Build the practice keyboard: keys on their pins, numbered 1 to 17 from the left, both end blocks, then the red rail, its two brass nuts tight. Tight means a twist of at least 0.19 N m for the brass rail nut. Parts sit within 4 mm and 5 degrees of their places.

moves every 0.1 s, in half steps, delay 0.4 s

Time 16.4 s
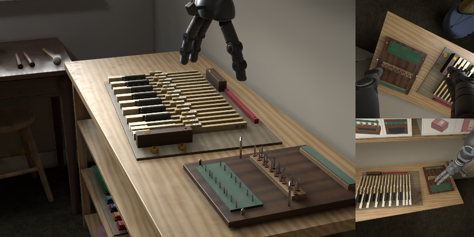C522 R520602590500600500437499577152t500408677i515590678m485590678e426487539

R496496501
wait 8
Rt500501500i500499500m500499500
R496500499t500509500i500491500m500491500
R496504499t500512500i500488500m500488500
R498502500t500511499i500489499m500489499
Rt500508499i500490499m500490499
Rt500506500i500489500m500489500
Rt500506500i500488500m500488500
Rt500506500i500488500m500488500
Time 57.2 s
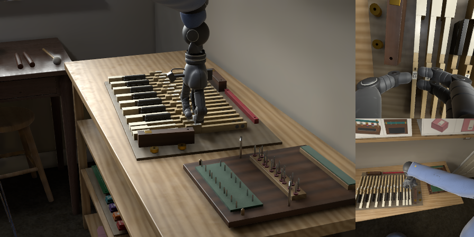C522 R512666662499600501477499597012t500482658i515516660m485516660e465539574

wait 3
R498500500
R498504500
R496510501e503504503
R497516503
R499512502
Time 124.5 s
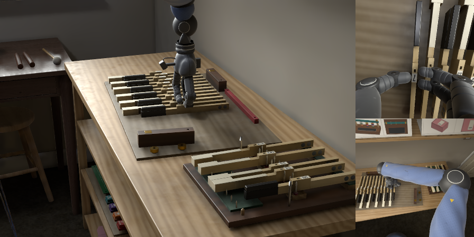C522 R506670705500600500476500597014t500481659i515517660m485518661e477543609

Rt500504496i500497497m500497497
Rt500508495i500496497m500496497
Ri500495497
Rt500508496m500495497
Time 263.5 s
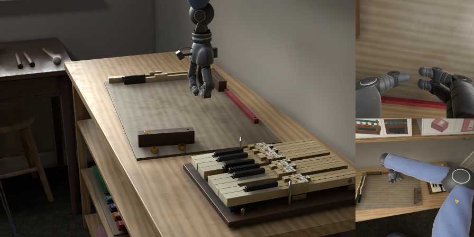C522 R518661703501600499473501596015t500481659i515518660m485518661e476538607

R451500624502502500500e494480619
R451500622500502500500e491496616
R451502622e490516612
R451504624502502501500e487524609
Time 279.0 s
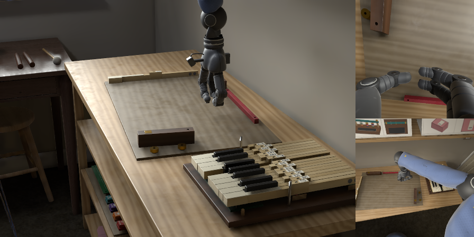C522 R526660682501600500473500596014t500481658i515518660m485518660e472539590

R450502625e510484611
R450500625502502500500e507498606
R448502625502502500500e504512604
R449502623e501518607
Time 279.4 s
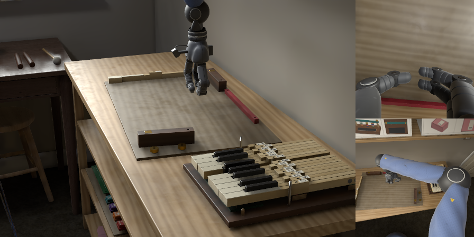C522 R515661709501600500474500597014t500481658i515518660m485518660e477539611

R450502625502502501500e497520608
R448502625e491518610
R449502623
R447502623
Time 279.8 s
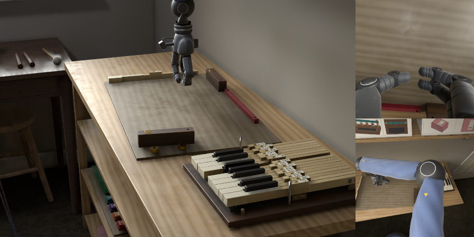C522 R504662737500600500475500597014t500481658i515518660m485518660e479537635

R449502623
R450502618e468516616
R457500604
R465500581
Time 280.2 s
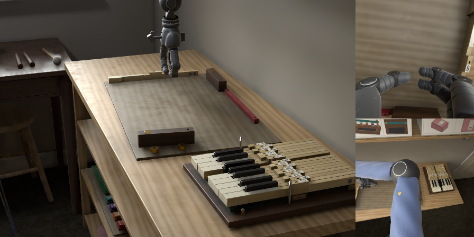C522 R493663764499600500476499597014t500481658i515518660m485518660e477540660

R475504556
R483506537
R490508519
R494506508
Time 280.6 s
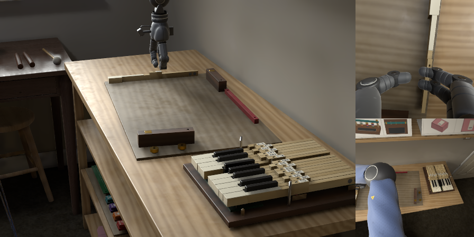C522 R482664791499600500476500597014t500481658i515518660m485518660e469544688

R499502502
hold
hold
hold
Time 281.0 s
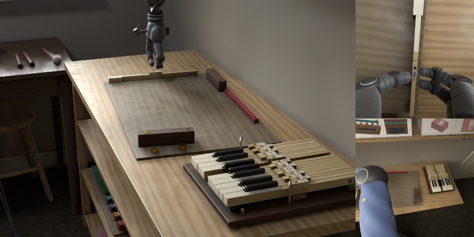C522 R480666796499600500476499597014t500481658i515518660m485518660e467546693

hold
hold
R500498498
hold
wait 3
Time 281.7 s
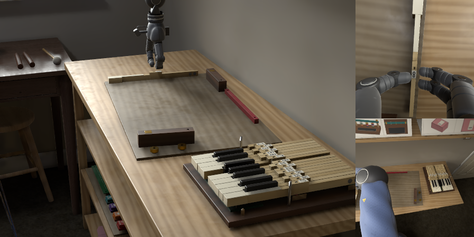C522 R480666796500600501476499597014t500481658i515518660m485518660e467547693

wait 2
R498502500
R498508500
R496514501
R497516503
R497514503
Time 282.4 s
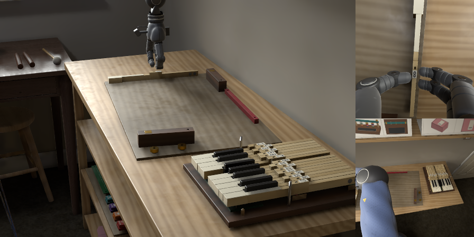C522 R481666796500600501476499597014t500481658i515518660m485518660e467547692

R496508501
hold
hold
R498498500t500504500i500496500m500496500
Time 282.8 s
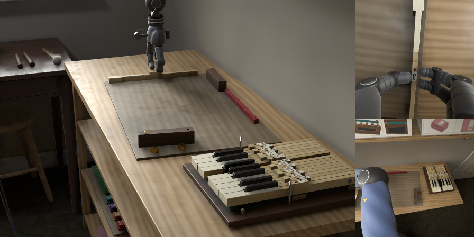C522 R480670796499600501476499597014t500481658i515518660m485518660e467549693

Rt500505500i500495500m500495500
Rt500505500i500495500m500495500
Rt500501500i500495500m500495500
Rt500498500i500499500m500495500
Rt500501499i500499499m500499499
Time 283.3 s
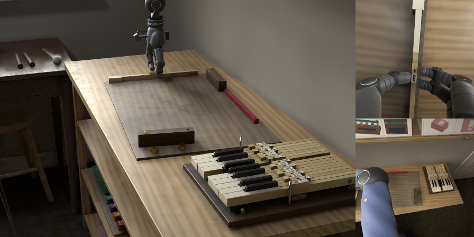C522 R480670796500600501476499597013t500482658i515517660m485517660e467550693

Rt500505497i500497498m500498498
Rt500508496i500495497m500497497
Rm500496497
Rt500508496i500494497m500494497
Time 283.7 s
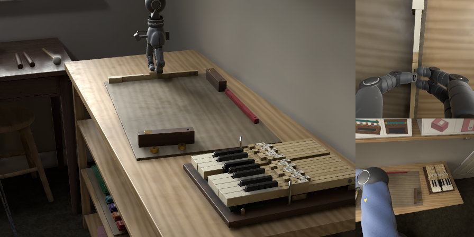C522 R480670796500600501476499597006t500484659i515512660m485512661e467550693

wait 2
R498488499e497492505
R497474497
R500450485
R504434468e504446474
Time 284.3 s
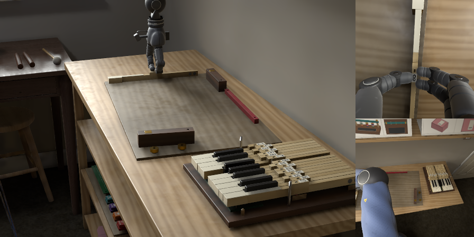C522 R480670796499600501476499597005t500485659i515513660m485513660e467550693

R509438446e507430455
R512456427e517454436
R518476402e527476412
R524490384e530486393
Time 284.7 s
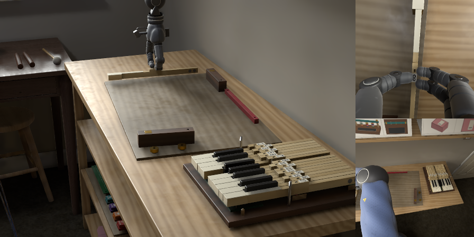C522 R481663793500600501476499597005t500485659i515513660m485513660e468541689

R526492378e526488392
R528494375e521490389
R528492377498498500500e516492393
R528492377e511494390
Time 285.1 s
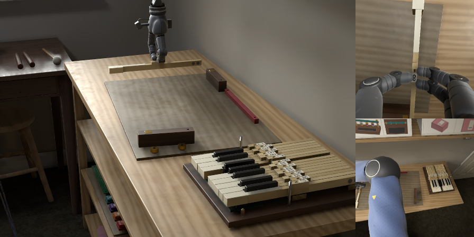C522 R484655775500600501476499597005t500485659i515513660m485513660e473532669

R529492381498498500500e506494393
R533494378498498500500e501494392
R535492378498498500500e495494394
R535492379498498500500e492498397
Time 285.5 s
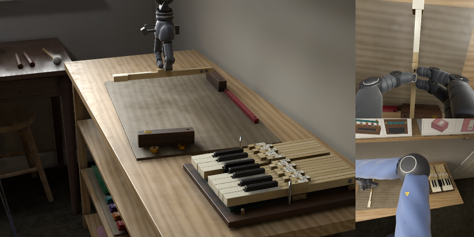C522 R490655750500600501475499597005t500485659i515513660m485513660e476530649

R537492379498498500500e488500398
R537492381e483496403
R537492381498498500500e480498406
R539492380e479514404
